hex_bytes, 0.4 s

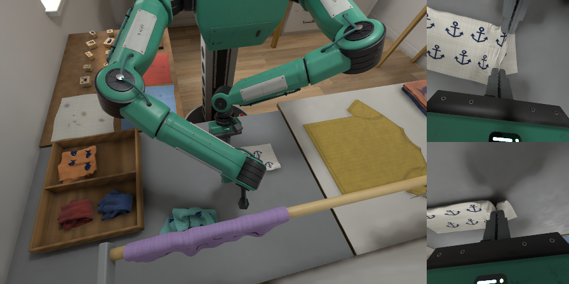R 86 669 288, -10 91 41, -97 0 -23, 2. L 68 669 379, 9 91 -40, -97 -1 -25, 2. Base. Camera 719, 2 85 52, 100 -3 0

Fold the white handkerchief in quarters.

827819882800800800F8B7EF80C889800800800FF7800800800
